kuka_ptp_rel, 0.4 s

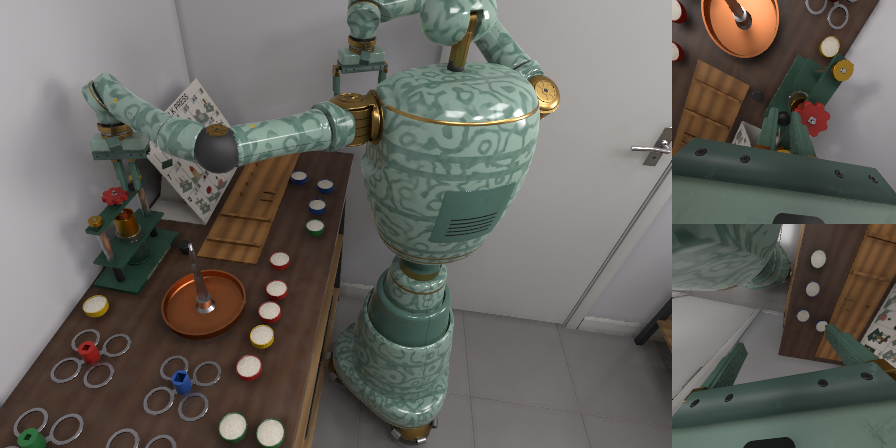R joints 132 -17 -85 87 -87 104 -109, 236 159 374, 0 -1 -100, 0 100 -1, 110. L joints 87 113 -76 73 131 -130 -4, 125 750 259, -16 2 -99, 16 99 -1, 17. Torso joints 379. Base. Camera -792 538 892, 71 -23 -67, -28 -96 4

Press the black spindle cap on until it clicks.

L: PTP_REL {A1 -0.30, A2 -5.59, A3 4.23, A4 -11.50, A5 -2.67, A6 -3.05, A7 -6.93}
L: GRIP(0.4)
